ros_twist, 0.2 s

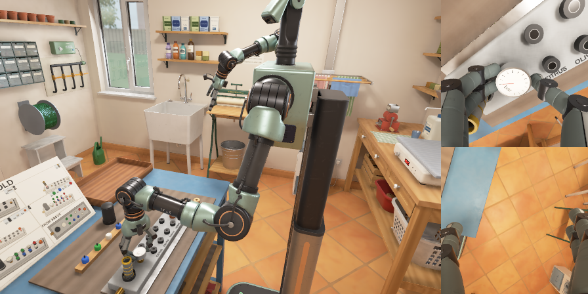R 433 -369 444, 41 -15 -90, 32 -90 29, 126, tips 0 -75 146, 12 74 147, -12 74 147. L 436 356 84, 0 0 -100, -61 -79 0, 36, tips 0 27 146, 12 -25 147, -12 -27 147. Base. Camera 14 901 745, 25 -89 -39, -96 -28 3

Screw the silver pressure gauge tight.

right_twist: {linear: {x: 0.000, y: 0.000, z: 0.000}, angular: {x: 0.00, y: 0.00, z: 0.00}}
right_gripper: {position: 0.126}
right_thumb: {thumb_x: 0.000, thumb_y: 0.000, thumb_z: 0.000}
right_index: {index_x: 0.000, index_y: 0.000, index_z: 0.000}
right_middle: {middle_x: 0.000, middle_y: 0.000, middle_z: 0.000}
left_twist: {linear: {x: -0.004, y: 0.001, z: 0.000}, angular: {x: -0.03, y: -0.03, z: -1.48}}
left_gripper: {position: 0.019}
left_thumb: {thumb_x: 0.000, thumb_y: -0.064, thumb_z: -0.014}
left_index: {index_x: 0.000, index_y: 0.044, index_z: -0.009}
left_middle: {middle_x: 0.000, middle_y: 0.047, middle_z: -0.010}
cmd_vel: {linear: {x: 0.000, y: 0.000}, angular: {z: 0.00}}
